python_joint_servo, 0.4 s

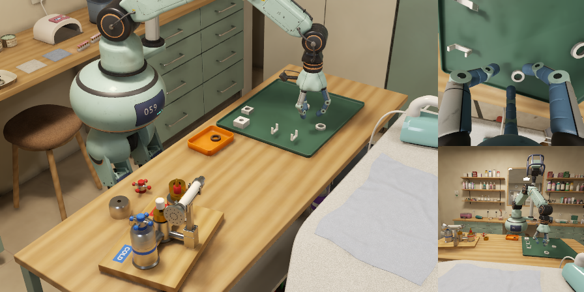R joints -20 53 70 -2 53 -61, 584 221 73, -1 0 -100, 13 99 0, 43, tips 0 -30 147, 25 15 146, -25 15 146. Torso joints 317. Base. Camera 1329 -1264 996, -51 67 -54, 81 59 -2
arm.servo_j([-0.358, 0.933, 1.218, -0.034, 0.927, -1.061])
arm.gripper.move(0.043)
arm.move_thumb(0.000, -0.030, 0.147)
arm.move_index(0.025, 0.015, 0.146)
arm.move_middle(-0.025, 0.015, 0.146)
torso.move(0.317)
base.move(0.000, 0.000, 0.000)

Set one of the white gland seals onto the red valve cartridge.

arm.servo_j([-0.384, 1.056, 0.966, -0.031, 1.046, -1.040])
